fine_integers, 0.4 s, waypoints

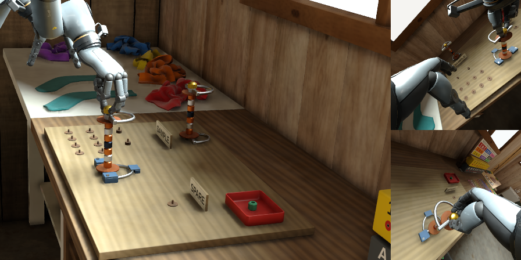R 521 52 192, -1 0 -100, 49 -87 0, 18, tips 17 29 123, 25 63 125, 6 64 125, -14 43 56. L 441 301 240, -1 0 -100, -99 16 1, 96, tips 17 13 122, 29 -106 123, 6 -107 125, -18 -107 121. Base. Camera 116 -1359 630, 39 87 -32, 92 -39 7
52058,5232,19157,-30364,-8014,131,1774,1662,2926,12335,2495,6296,12488,560,6404,12478,-1354,4262,5639,44127,30057,24000,20302,-23892,-118,9600,1693,1270,12194,2906,-10600,12348,560,-10692,12459,-1799,-10701,12100,0,0,0

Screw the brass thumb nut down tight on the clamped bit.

51963,5266,19177,-31416,-737,191,325,1962,4126,12035,2417,5642,12303,560,5815,12269,-1343,4266,5631,44126,30077,24025,20318,-23911,-60,9600,1694,1267,12195,2906,-10600,12348,560,-10692,12459,-1799,-10701,12100,30,3,2
